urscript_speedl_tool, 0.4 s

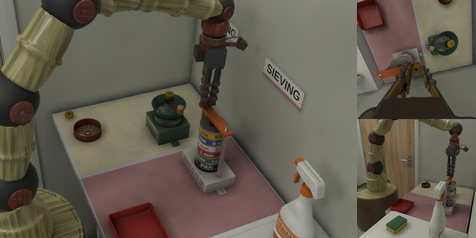R 134 840 1115, 0 100 0, -24 0 97, 27. Camera 1088, 4 64 77, 100 -7 0

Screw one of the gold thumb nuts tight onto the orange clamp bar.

speedl(in_tool([0.001, -0.001, 0.001, -0.01, 0.01, 2.09]), a=5)
rq_move(212)
